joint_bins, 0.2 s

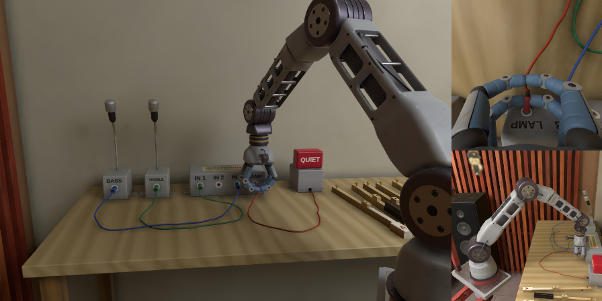R joints 39 38 93 1 50 -74, 776 -374 30, -1 2 -100, 82 57 0, 0, tips 18 -7 130, 18 6 131, -18 11 129, -18 -10 129. Torso joints 314. Base. Camera 423 624 396, 41 -88 -22, -91 -42 0

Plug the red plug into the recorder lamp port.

129 130 125 128 130 127 0 128 128 128 128 128 128 128 128 128 128 128 128 128 128 128 128
